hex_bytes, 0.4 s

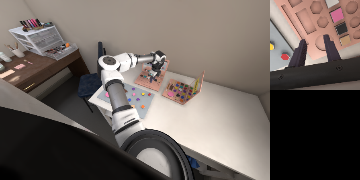R 150 550 550, -5 100 6, 63 -2 77, 36. Base. Camera 622, 0 78 62, 100 0 0

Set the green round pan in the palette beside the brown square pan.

9D03B781C7B18D7A83AB8800800800
